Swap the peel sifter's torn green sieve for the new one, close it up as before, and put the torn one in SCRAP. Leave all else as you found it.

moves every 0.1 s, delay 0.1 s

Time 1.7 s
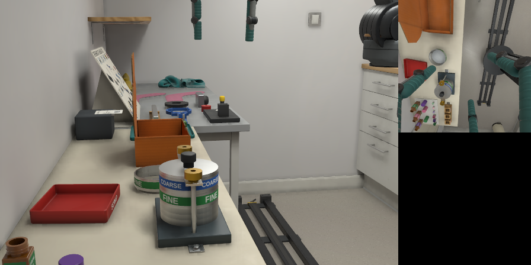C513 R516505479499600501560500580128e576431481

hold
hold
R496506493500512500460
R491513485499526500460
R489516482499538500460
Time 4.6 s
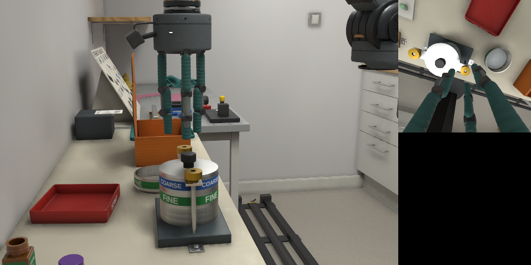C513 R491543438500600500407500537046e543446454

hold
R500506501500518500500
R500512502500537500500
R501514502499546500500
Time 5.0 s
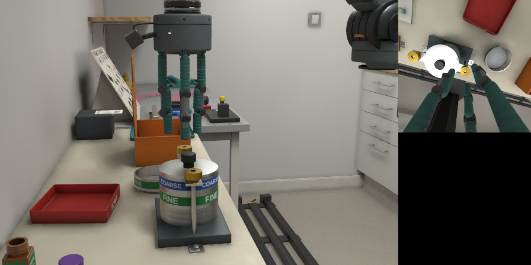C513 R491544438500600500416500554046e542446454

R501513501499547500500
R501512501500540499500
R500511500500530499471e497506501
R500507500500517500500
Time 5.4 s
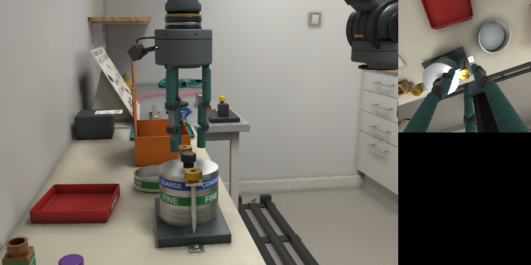C513 R491550439500600500464500593046e541448453

R500502501
hold
hold
hold
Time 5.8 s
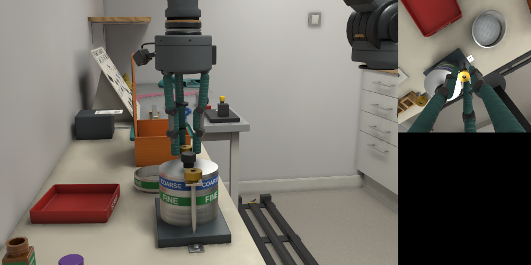C513 R491551439500600500473500596027e541448454

hold
hold
hold
R500500501500488500500
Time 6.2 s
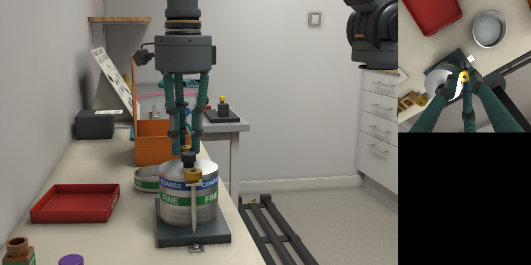C513 R491551439500600500473500596026e541448454

R500500501500475500500
R500500501500461500500
R500500501501449501500
R500500501501444501500
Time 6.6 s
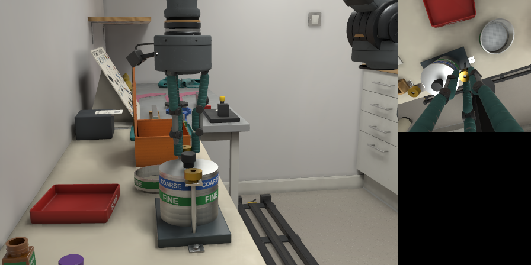C513 R491551439500600499435501576026e541449454

R500500501500444501500
R500500501500444501500
R500500501501444501500
R499500501501444501500
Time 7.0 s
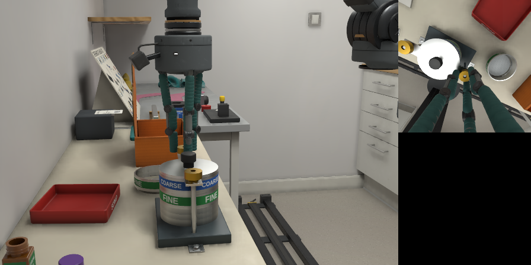C513 R492551439500600500400500490026e541449454

R499500501500445501500
R499500501500445501500
R499500501500445501500
R499500501500445501500e502502503
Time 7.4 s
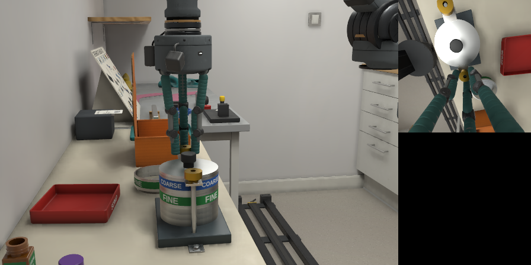C513 R492551439501600500433500426026e541449454

R499500501500445501500
R499500501500445501500
R500500500500445501500
R500500500500445501500
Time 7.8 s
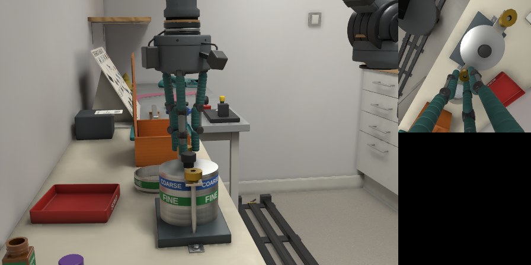C513 R491551439501600500510500400026e541450455

R500500500500445501500
R500500500500445501500
R500500500500444501500
R500500500500445501500
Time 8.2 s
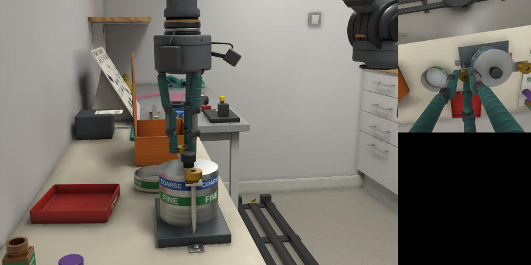C513 R491551439501600500581500441026e541450455

R500500500500445501500e502503503
R500500500500445501500
R500500500500445501500
R501500500500445501500
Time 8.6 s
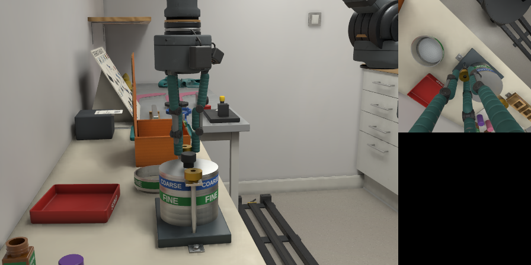C513 R491551439500600500598500520026e541451455

R501500501500445501500
R501500501501445501500
R501500501501447501500
R501500501501457500500
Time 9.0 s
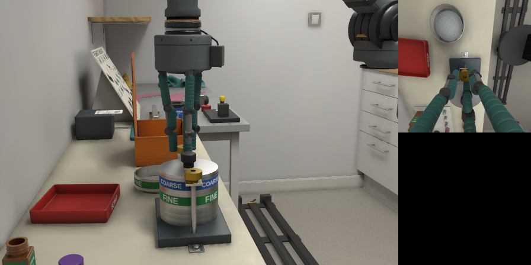C513 R491551439500600500542500591026e542451456

R501500501500469500500
R501500501500484500500
R501500501501495500500
hold
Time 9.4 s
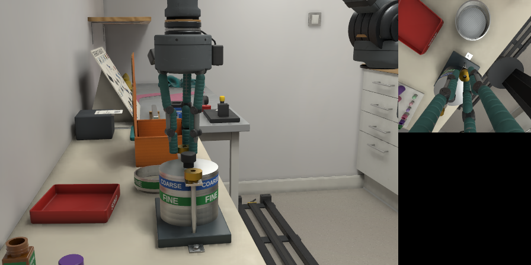C513 R491551439500600500514500599026e541451455

R500500501500500500500
hold
hold
R500500501500511500510
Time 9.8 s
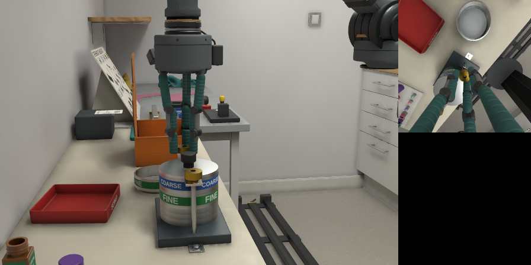C513 R491551439500600500515500599026e541451456

R500500501500523500509
R500500500500538500500
R500500500500551500500e500502500
R500500499500557499500
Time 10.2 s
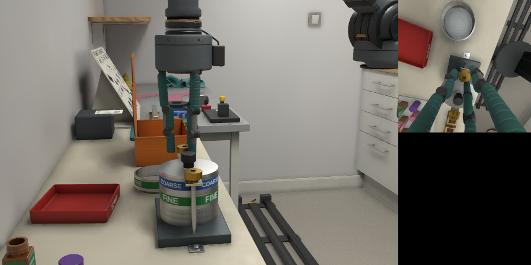C513 R491551439500600500563500578035e542451456

R500499500500558499500
R500500499500559500500
R500500500500559500500
R500500500499558500500
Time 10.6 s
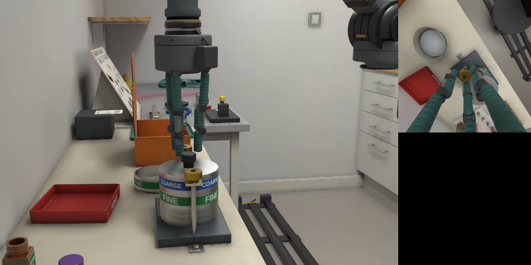C513 R491551439500600500599500488035e541450455

R500500500499559500500
R500500500500558499500e500502501
R500500500500559499500
R500500500500559500500
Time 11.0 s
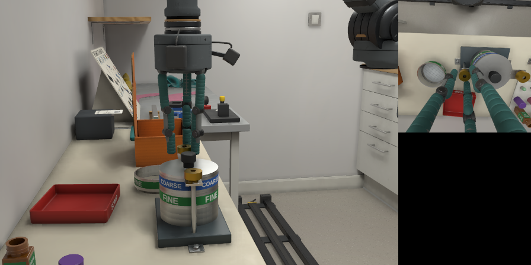C513 R491551439500600501562500422035e541451455

R500500499499558500500
R500500500499559500500
R500500501500559500500
R500500500500558500500
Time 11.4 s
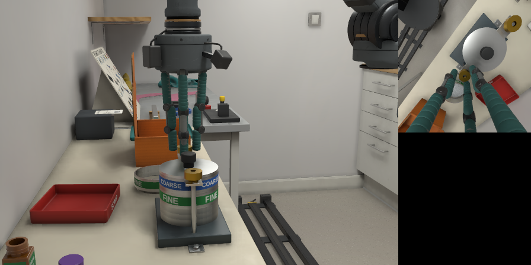C513 R491551439500600500467500406035e541450455

R500500499500558500500
R500500500499558499500
R500500500499558499500e500502502
R500500500500559500500
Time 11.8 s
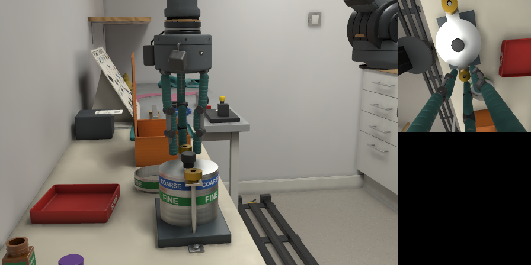C513 R491551439500600500406500467035e541449455

R500500500500557500500
R500500500500549500500
R500500500500535500488
R500500500500509500500
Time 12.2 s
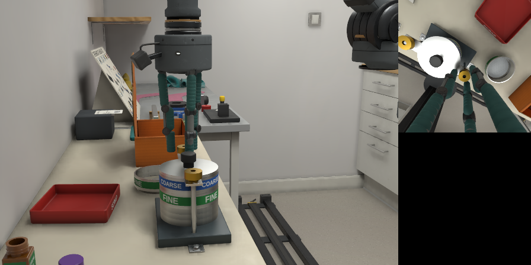C513 R491551439500600500404500528032e541449454

R500500500500481500500
R500500500500460500500
R499500500500447501500
R499500500500442501500
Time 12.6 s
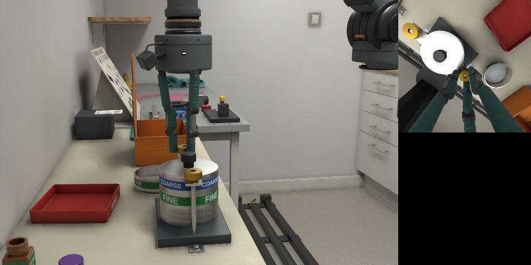C513 R492551439500600500406500465026e541449454

R499500500501441501500
R499500500501442501500
R499500500500442501500
R499500500500441500500
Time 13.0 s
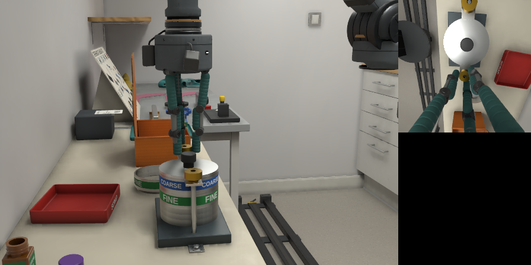C513 R491551439500600500468500405026e541449454

R500500500500441500500e500503502
R500500500500441501500
R500500500500441501500
R500500500501441501500
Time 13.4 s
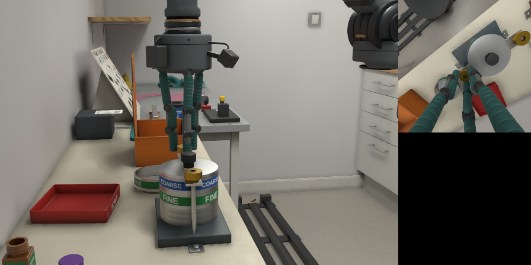C513 R491551439500600500545500411026e541450455

R500500500501441501500
R500500500500441500500
R500500500500441500500
R500500500501441501500
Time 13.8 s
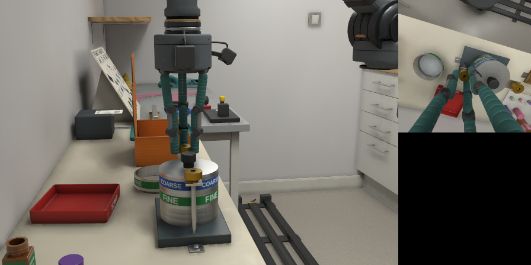C513 R491551439500600500600500491026e541450455

R500500500501442501500e502504502
R500500500500441501500
R500500500500441501500
R500500500501441501500
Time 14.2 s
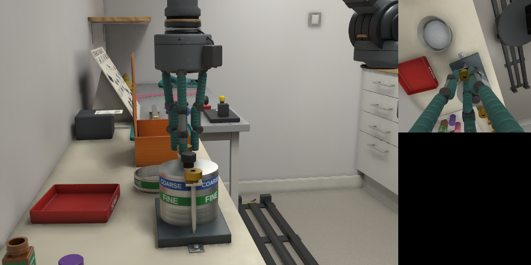C513 R491551439500600500570500572026e542451456

R500500500501444501500
R500500501501454501500
R500500501500467500500
R500500501500482500500
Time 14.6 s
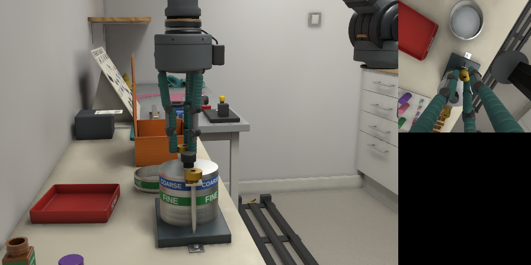C513 R491551439500600500515500599026e541451456

hold
hold
R500500501500513500510
R500500501500527500508
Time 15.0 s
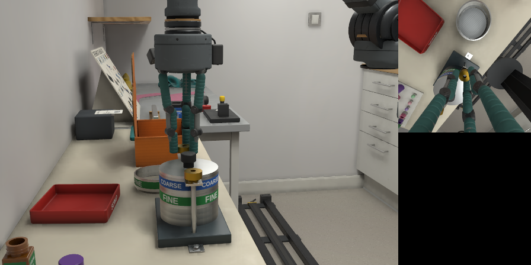C513 R491551439500600500521500598026e541451456

R500500501500542500500
R500500500500553500500
R500500499500558500500
R500500499500559499500e500502500
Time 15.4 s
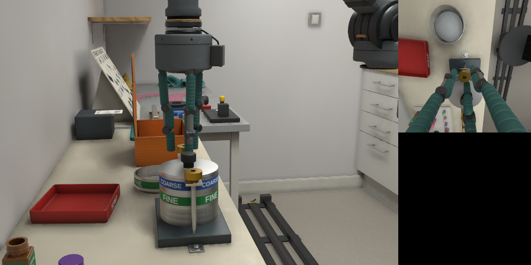C513 R491551439500600500581500558036e542450455

R500500499499559499500
R500500500499558500500
R500499500500558500500
R500500500500558499500
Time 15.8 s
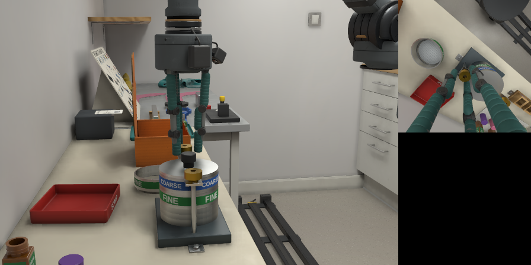C513 R491550439500600500593500462034e542450455

R500500500500558499500
R500500500500559500500
R500500500500558500500e501501501
R500500500499558500500
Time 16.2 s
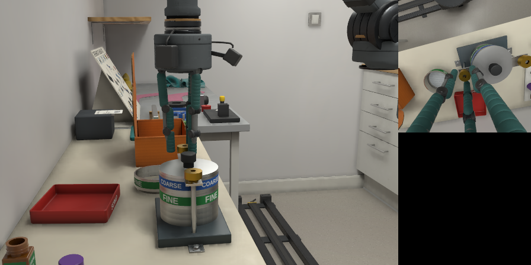C513 R491551439500600501529501404034e541450455

R500500500499558500500
R500500500499559500500
R500500500500559499500
R500500500500559499500
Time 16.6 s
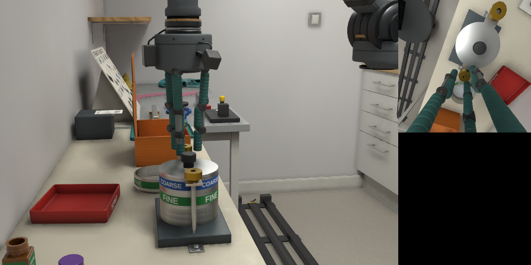C513 R491551439501600500443500418034e541450455

R500500500500559500500
R500500500500558500500
R500500499500558500500e501502501
R500500500500556500500
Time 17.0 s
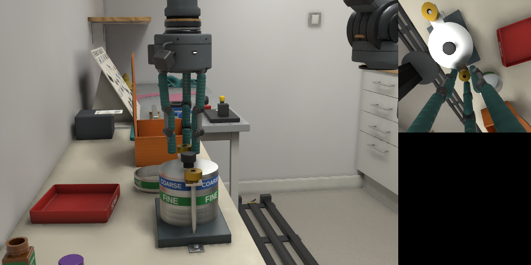C513 R491551439500600500402500482034e541449454

R500500501500546500500
R500500500500531500488
R500500499500506500500
R500500500500480500500
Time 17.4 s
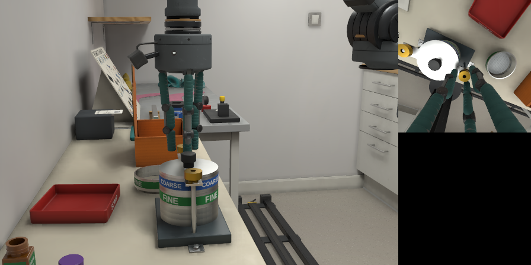C513 R491551439500600500403500526029e541449454

R500500500500459500500
R499500500500447501500
R499499500500442501500
R499499500500441500500
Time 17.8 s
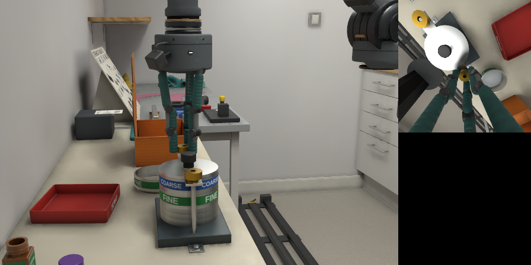C513 R491551439500600500416500445026e541449454

R499499500500441500500
R500499500500441501500
R500499500500441501500
R500499500500441501500
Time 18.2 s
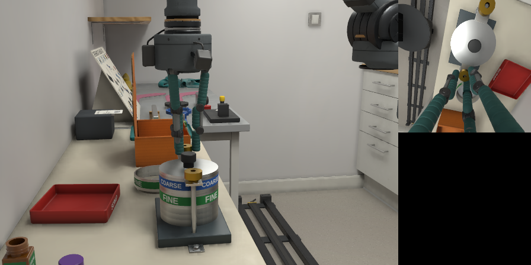C513 R491551439500600500491500400026e541450455

R500499500500441501500
R500499500500441501500
R500499500501441500500
R500499500501442500500e501504502
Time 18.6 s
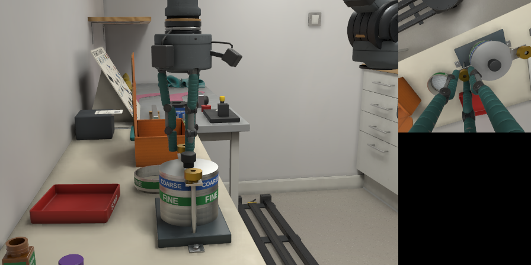C513 R491551439500600500572500431026e541450455

R500499500500442501500
R501500500500442501500
R500500500501441500500
R500500500501441500500
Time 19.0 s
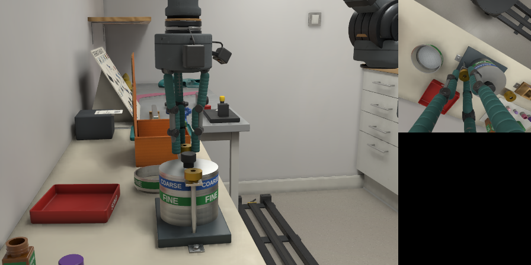C513 R491551439500600500600500502026e541451455

R500500501500442501500
R500500501500441501500
R500500501501441501500
R500500501501444501500
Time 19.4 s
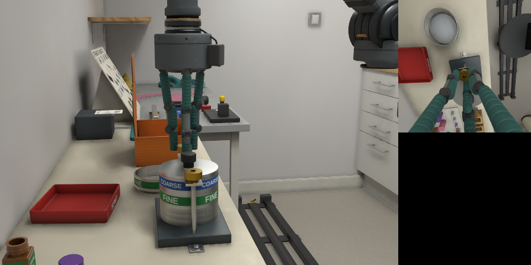C513 R491551439500600500553500585026e541451456

R500500501501454501500
R500500501501467501500
R499500501500482500500
R499500501500494500500
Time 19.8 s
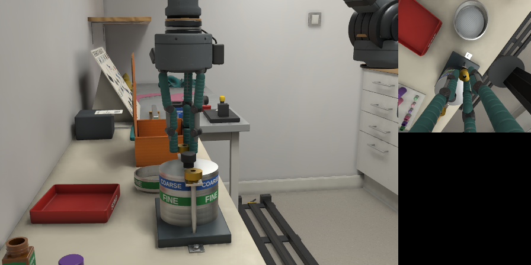C513 R491550439500600500514500599026e541451455

hold
hold
R499500501500513500510
R499500501500528500508
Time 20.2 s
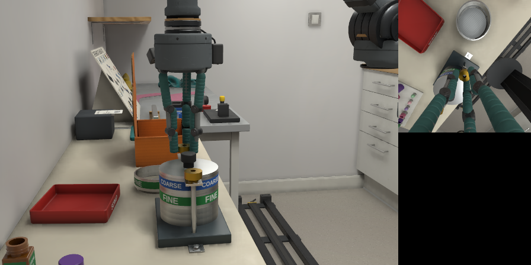C513 R491550439500600500526500597026e541451455

R499500501500542500500e501501501
R499500501500553500500
R500500501500559500500
R500499501500560500500
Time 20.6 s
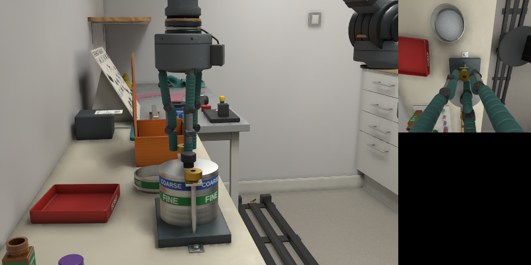C513 R491550439500600500587500549034e542450456

R500500499500560499500
R500500499500559499500e499503500
R500500499500558500500
R500500500499559500500
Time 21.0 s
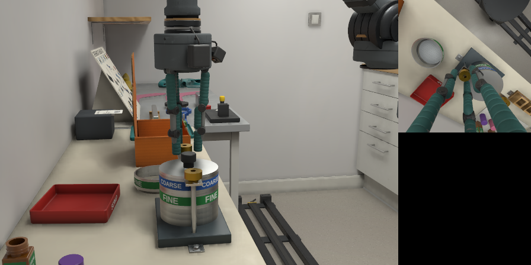C513 R491550439500600501596500473034e542451455

R500500500499559500500
R500500500499559499500
R500500500500559499500
R500500500500558500500
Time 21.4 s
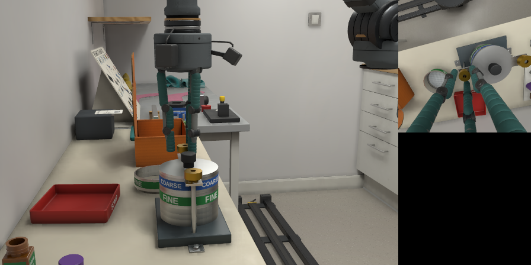C513 R491550439500600500528500404034e541450455

R500500500500558500500
R500500500500558500500
R500500500500559500500e501501501
R500500500499559500500
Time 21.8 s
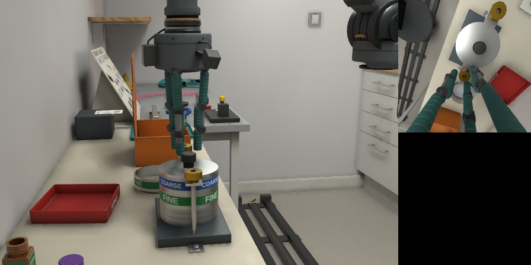C513 R491550439500600500453501412034e541450455

R500500500499559500500
R500500500500558499500
R500500499500558499500
R500500500500557500500
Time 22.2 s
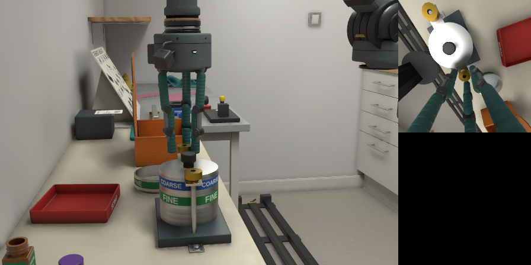C513 R491550439500600500400500492034e541449454

R500500500500546500500
R500500500500531500489
R500500500500505500500
R500500500500480500500
